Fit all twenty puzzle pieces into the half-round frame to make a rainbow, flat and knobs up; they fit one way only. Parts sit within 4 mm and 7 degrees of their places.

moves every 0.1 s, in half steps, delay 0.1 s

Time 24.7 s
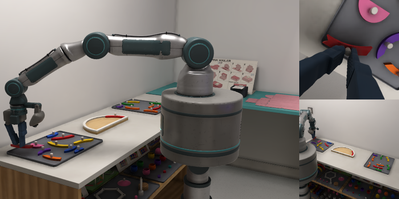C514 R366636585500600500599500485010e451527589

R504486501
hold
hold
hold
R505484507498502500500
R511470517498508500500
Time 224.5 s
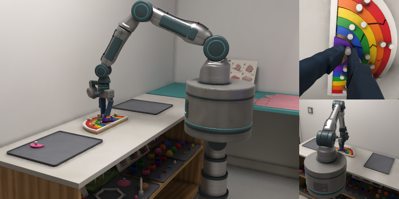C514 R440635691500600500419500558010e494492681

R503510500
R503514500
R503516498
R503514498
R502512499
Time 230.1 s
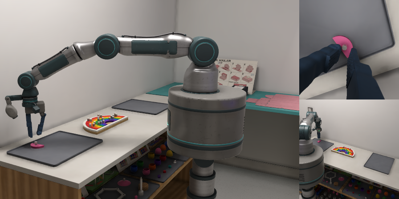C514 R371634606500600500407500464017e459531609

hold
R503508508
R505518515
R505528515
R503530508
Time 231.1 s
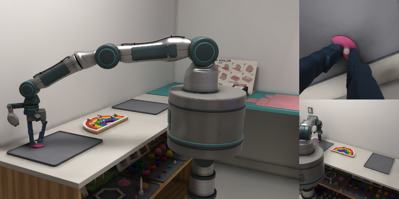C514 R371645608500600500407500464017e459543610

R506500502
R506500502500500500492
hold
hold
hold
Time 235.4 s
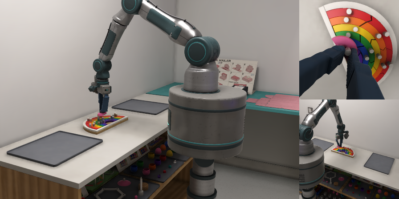C514 R443627690500600499460501592010e487484661

R539518545503526499500
R525528526503516499500
R510528507
R504520501
R501510498
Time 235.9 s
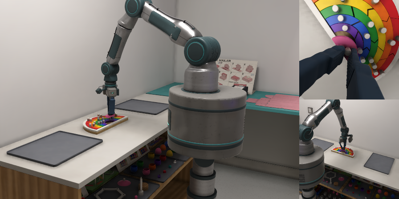C514 R449634697500600500473500596010e489488667

hold
hold
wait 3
R499498496
hold
hold
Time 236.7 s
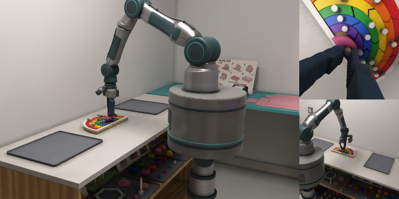C514 R449634696500600500473500596010e488489667

hold
R504500495
R504502493
R504508493
R503514497
R501516498498500493500
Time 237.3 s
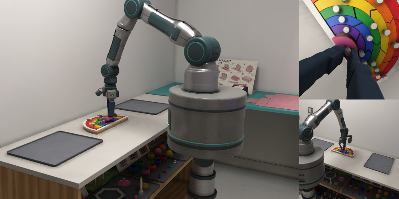C514 R449636695500600500473500596010e487490667

R500514500493500488500
R500512500492500485500
R500506500493500488500
R498502499
R498498499
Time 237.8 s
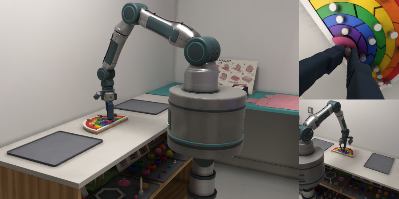C514 R448640696510599495473508596010e485497668

R501502498503500505500
R501504498507500512500
R504504499508502515500
R504504499508502515500
R504504499
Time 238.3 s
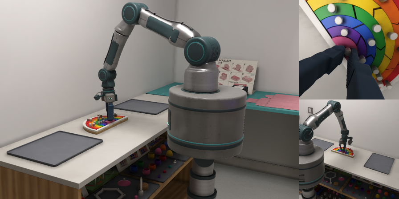C514 R449641696502600499474501596010e486495668

R502504499
R502502499
hold
hold
R501500496500500500508
hold
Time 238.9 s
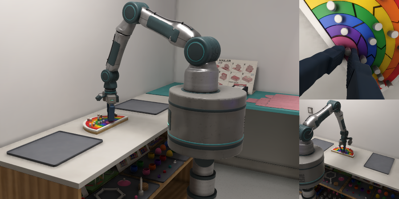C514 R449642696500600500474500596010e486495668

hold
R502498499
R502494499
R502486501
R500468500
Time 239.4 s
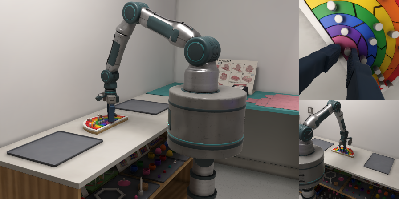C514 R449641696500600500474500596018e486494668

R500448500
R488426499500500500540
R467408499500500500540
R448402500500500500540
R440404500500500500536
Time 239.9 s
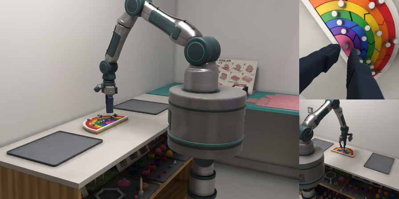C514 R444625696500600500474500596034e490482663

R442414501
R450428501
R463448500
R478466498
R488480497
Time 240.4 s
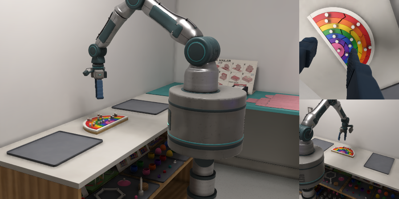C514 R431606697500600500474500596060e490478658

hold
hold
hold
hold
R502496499
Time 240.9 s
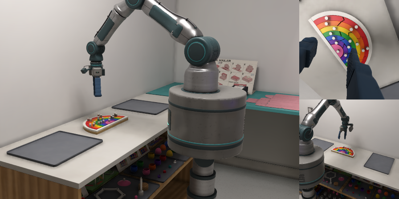C514 R430605697500600500474500596060e490478658

hold
hold
hold
hold
hold
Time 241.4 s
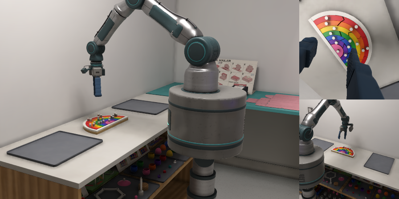C514 R430605697500600500474500596060e490478658

done
